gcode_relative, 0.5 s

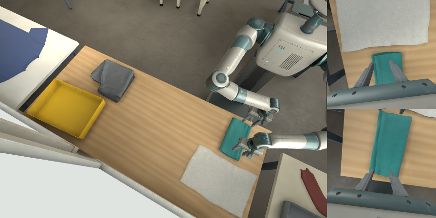R 471 32 885, 8 -1 -100, 3 -100 1, 57. L 691 39 887, 9 -1 -100, 3 -100 1, 58. Base. Camera 1076 -323 1986, -34 -17 -92, -49 87 1

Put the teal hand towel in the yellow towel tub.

T1 G91 G1 X0.8 Y-0.4 Z-10.0 A0.0 B1.3 C-0.5 S57.4
T2 G91 G1 X0.8 Y-0.5 Z-9.7 A0.0 B1.1 C-0.3 S58.0
